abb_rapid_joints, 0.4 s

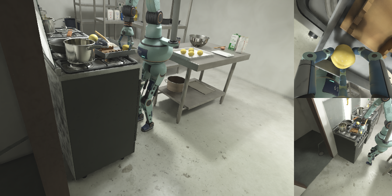R joints -22 17 129 -2 24 103, 354 151 961, 7 5 -100, 19 -98 -3, 53, tips 0 -34 147, 30 17 147, -30 17 147. Torso joints 313. Base. Camera 1076 1317 1314, -56 -67 -49, -80 60 10
MoveAbsJ [-22.2,17.0,129.4,-2.0,24.3,102.9], vmax, fine, tool0;
g_MoveTo 52.6;
Set_thumb [0.0,-34.1,146.8];
Set_index [29.7,17.1,146.8];
Set_middle [-30.0,17.1,146.7];
Set_torso [312.5];
Set_base [0.0,0.0,0.0];

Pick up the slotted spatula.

MoveAbsJ [-22.2,17.0,129.4,-2.0,24.4,102.9], vmax, fine, tool0;
g_MoveTo 75.0;
Set_thumb [0.0,-45.3,146.7];
Set_index [39.4,22.7,146.8];
Set_middle [-39.2,22.7,146.7];
Set_base [0.0,0.1,0.0];
